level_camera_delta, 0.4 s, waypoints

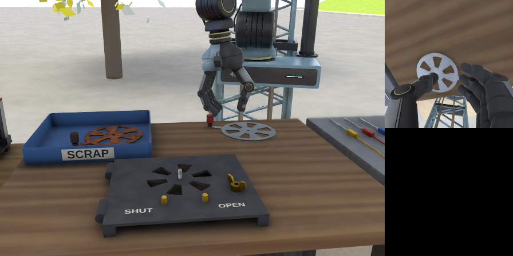R 103 286 1011, 15 99 -5, -96 15 25, 48, tips 0 -37 176, 30 34 178, 0 35 178, -30 34 178. Base. Camera 372, 0 33 94, 100 0 0

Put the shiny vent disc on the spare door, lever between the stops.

R453512552500505499499t500500500i500500500m500501500r500500500 B500500500
